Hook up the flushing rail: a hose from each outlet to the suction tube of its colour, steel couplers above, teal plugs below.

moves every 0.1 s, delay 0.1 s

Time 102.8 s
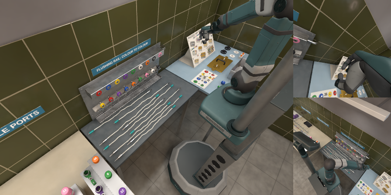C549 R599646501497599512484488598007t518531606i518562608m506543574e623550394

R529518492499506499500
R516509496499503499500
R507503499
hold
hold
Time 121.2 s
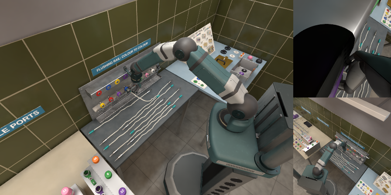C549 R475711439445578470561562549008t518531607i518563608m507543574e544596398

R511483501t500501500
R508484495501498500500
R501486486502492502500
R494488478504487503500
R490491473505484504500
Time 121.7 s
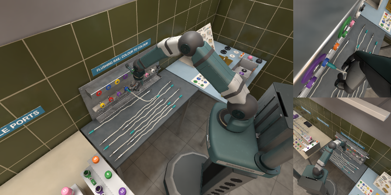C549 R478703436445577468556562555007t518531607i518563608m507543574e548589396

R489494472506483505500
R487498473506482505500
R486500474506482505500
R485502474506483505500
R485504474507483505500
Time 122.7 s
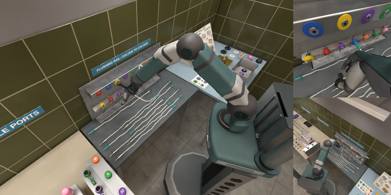C549 R464705409456578455499550587007t518531607i518563608m507543574e544584383

R482512476508484505500
R481513477508484505500
R481514477509484506500
R480515478509484506500
R479516478509484506500
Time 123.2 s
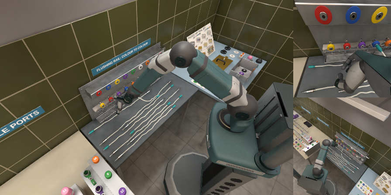C549 R455712397462581455468534588007t518531607i518563608m507543574e538590378

R479517479509485506500
R478518479509485506500
R477520480510485505500
R475521481510485505500
R474523483511485506500
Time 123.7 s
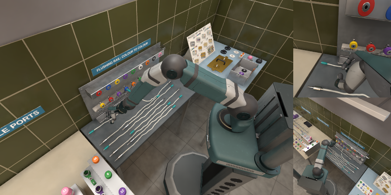C549 R443721386467585460442515580007t518531607i518563608m507543574e530601374

R472525485511486505500
R467527489511486504500
R463528494511487503500
R463524504509490500500
R466518513506494497500
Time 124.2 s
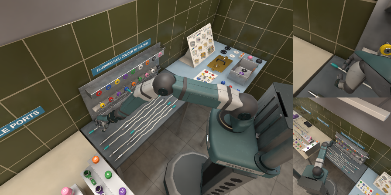C549 R426736381470590469423496564007t518531607i518563608m507543574e523621370

R473510520503498495500
R481504521500501494500
R491500515
R497499506
hold
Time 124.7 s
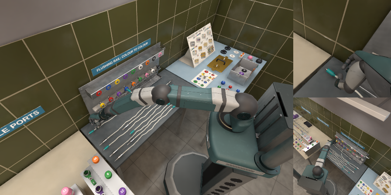C549 R416740388478593472421501562007t518531607i518563608m507543574e522640372

hold
hold
R498508496500499500500
R495516491501498499500
R495521491501498499500
R497519495
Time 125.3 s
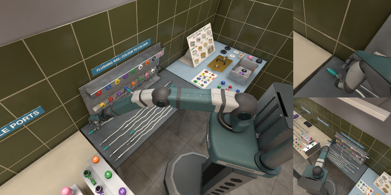C549 R415743386479594472420501560007t518531607i518563608m507543574e522645372

R500516498500500500500
R501513499
R500508499
R500503500
hold
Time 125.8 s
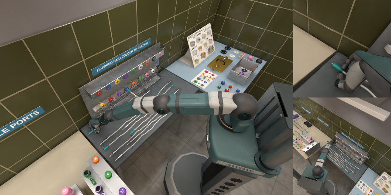C549 R414750385480594472420501560007t518532606i518563608m507543574e524655370

hold
Rt500504500i501495500
hold
R500503500i501495500
Rt499502500i500495500
Ri500495500
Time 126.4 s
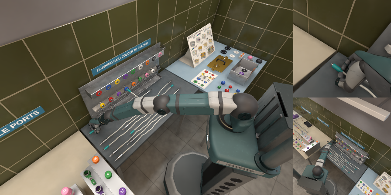C549 R414750385479594472420500560001t518535606i519558608m507543574e524656370

Rt500498500i500499500
Rt501509495i502491495m500500499
Rt502519488i504482487m500500497
Rt503525483i505477482
Rm500500497
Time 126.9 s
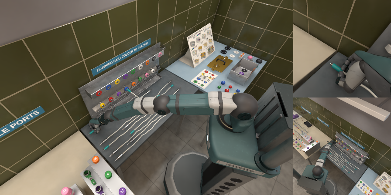C549 R414750385480594472420500560000t519537605i520554606m507543573e524656370

R501501500t503524484m500500497
Rm500500497
Rt503524483i505478483m500500497
Ri505477483m500500497
hold
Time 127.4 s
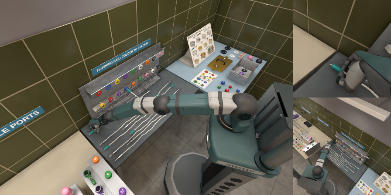C549 R414750385479594472420500560000t518538605i519554606m507543568e524656370

Rm500500497
R500499500
R500495500
R500488500t503524483m500501498
R500481500t502521486i504480486
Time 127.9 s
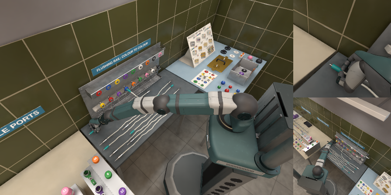C549 R414749385480594472420501560000t518538605i519553607m507543564e524655371

R500478500t502517490i504483489m500501497
R500480500t501514493i502487492m500501498
R500486500t501513493m500501499
Rm500501501
hold
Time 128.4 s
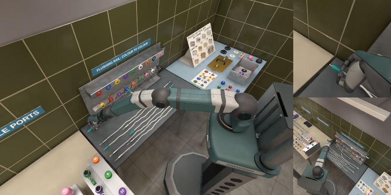C549 R414740385479594472420500560000t518537606i520553608m507545561e522643371

hold
R511499493498502501500
R524497487495505503500
R537494486492508503500t502515492i502486491m500499501
R544492488489512501500t502517490i503484489
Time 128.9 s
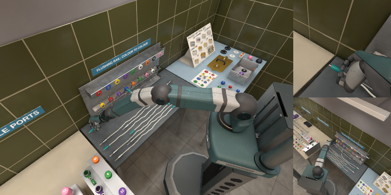C549 R419739383477592469422501562000t518537606i520553608m507546562e521635370

R542490494488514499500t502520487i503481486
R537489500488514496500t503522485i505479484
R530489505488515494500t504524483i506478482
R525489509488515494500t504526480i506476479
R522489512489515493500i506476480
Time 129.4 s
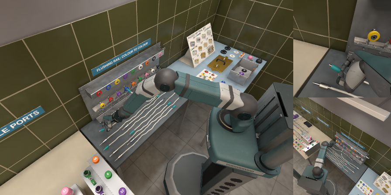C549 R438734380470585458439517578000t518538606i519553608m507545563e524614371

R520488513490515492500t503524483i505478482
R517487515490515492500t504526481i506476480
R515487516491515492500t504525482i506477481m500500499
R513487516491515492500t503523484i505479483
R513487517492515492500t502519488i504482487m500501498
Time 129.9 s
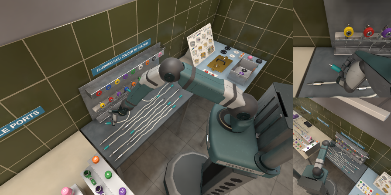C549 R448727387467581451466538586000t518538606i519553608m507545563e529604375

R511487517492515492500t502515491i503485490
R510487517492516492500t502513493i503487492
R508487518492516493500m500500501
R508488517493516493500
R507488517493517493500
